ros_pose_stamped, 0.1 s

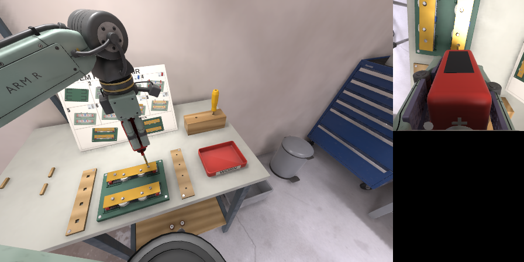R 573 40 192, 1 -1 -100, 99 15 1, 42. Base. Head -18 43. Camera 236 -26 487, 70 -23 -68, -31 -95 0
pose: {position: {x: 0.5730, y: 0.0398, z: 0.1919}, orientation: {x: 0.652, y: 0.758, z: 0.003, w: 0.007}}
gripper: {position: 0.0415}
base: {forward: 0.0000, left: 0.0000, turn_left: 0.000}
head: {pan: -0.313, tilt: 0.742}

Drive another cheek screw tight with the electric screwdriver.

pose: {position: {x: 0.5723, y: 0.0506, z: 0.2030}, orientation: {x: 0.659, y: 0.752, z: 0.003, w: 0.007}}
gripper: {position: 0.0304}
base: {forward: 0.0001, left: 0.0001, turn_left: 0.000}
